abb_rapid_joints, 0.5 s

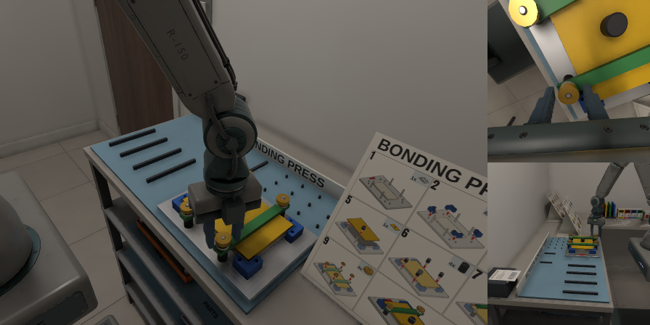R joints 26 22 -7 130 5 28 -106, 376 -200 904, 0 0 -100, 93 -38 0, 39. Torso joints 528. Base. Camera 121 -455 1323, 62 54 -58, 69 -72 7
MoveAbsJ [26.2,21.7,-7.0,130.2,5.5,28.3,-105.6], vmax, fine, tool0;
g_MoveTo 39.1;
Set_torso [528.4];
Set_base [0.0,0.0,0.0];

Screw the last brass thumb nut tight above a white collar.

MoveAbsJ [36.3,21.6,4.5,130.2,-3.7,28.3,-140.3], vmax, fine, tool0;
Set_base [0.1,0.0,0.0];
